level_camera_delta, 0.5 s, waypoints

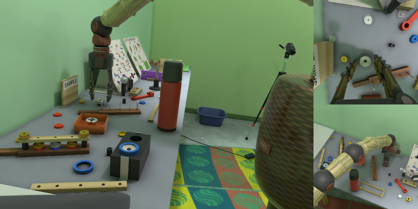R -213 307 971, -1 100 0, 100 1 1, 56. Camera 350, 3 32 95, 100 -8 0

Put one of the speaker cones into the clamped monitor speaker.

R500503499501500499500
